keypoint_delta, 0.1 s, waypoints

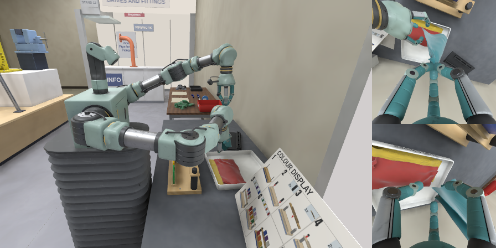R 180 448 842, 10 87 49, 11 -50 86, 52, tips 0 -34 147, 30 17 146, -30 17 146. L 209 240 919, 7 100 0, -77 5 64, 0, tips 0 7 148, 6 -5 149, -7 -5 149. Base. Camera 617, 1 37 93, 100 -1 0

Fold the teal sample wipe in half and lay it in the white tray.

R500500499501494512498507490t500508500i495497500m506497500 L500500499495500505505500496t500484491i481513487m517511488 B500500500
